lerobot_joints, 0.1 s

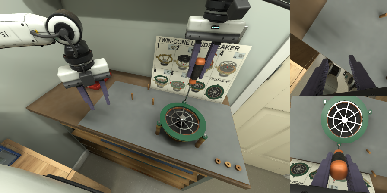R joints 111 12 -90 64 -74 103 -127, 526 -65 251, 0 0 -100, -1 100 0, 29. L joints 122 61 -112 120 -74 88 -83, 380 266 150, 0 0 -100, 66 -75 0, 49. Torso joints 385. Base. Head 15 45. Camera 149 21 476, 68 18 -71, 26 -97 0
{"right_j1.pos": 110.6, "right_j2.pos": 12.3, "right_j3.pos": -89.6, "right_j4.pos": 64.0, "right_j5.pos": -73.7, "right_j6.pos": 102.9, "right_j7.pos": -126.9, "right_grip.pos": 23, "left_j1.pos": 122.1, "left_j2.pos": 61.1, "left_j3.pos": -111.8, "left_j4.pos": 120.0, "left_j5.pos": -73.7, "left_j6.pos": 88.4, "left_j7.pos": -83.2, "left_grip.pos": 38, "t1.pos": 384.5, "forward.pos": 0.0, "left.pos": 0.0, "turn_left.pos": 0.0, "pan.pos": 15.1, "tilt.pos": 45.0}

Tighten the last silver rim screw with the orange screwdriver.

{"right_j1.pos": 110.1, "right_j2.pos": 12.5, "right_j3.pos": -89.6, "right_j4.pos": 64.6, "right_j5.pos": -74.1, "right_j6.pos": 102.5, "right_j7.pos": -129.2, "right_grip.pos": 15, "left_j1.pos": 122.1, "left_j2.pos": 61.1, "left_j3.pos": -111.8, "left_j4.pos": 119.9, "left_j5.pos": -73.7, "left_j6.pos": 88.4, "left_j7.pos": -83.2, "left_grip.pos": 38, "t1.pos": 384.5, "forward.pos": 0.0, "left.pos": 0.0, "turn_left.pos": 0.0, "pan.pos": 15.1, "tilt.pos": 45.0}
